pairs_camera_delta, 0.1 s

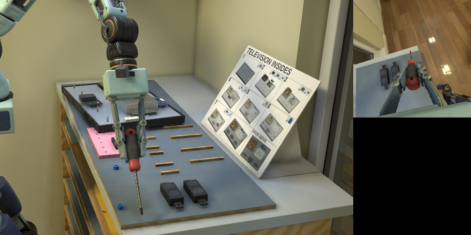R -102 72 1228, 11 99 -11, -95 8 -29, 30. Base. Camera 644, 4 -94 -35

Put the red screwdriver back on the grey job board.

position x=-4 y=+4 z=+15 rotation rx=+3.4 ry=-0.2 rz=+1.1 grip=-14 | base forward=+0 left=+0 turn_left=+0.0
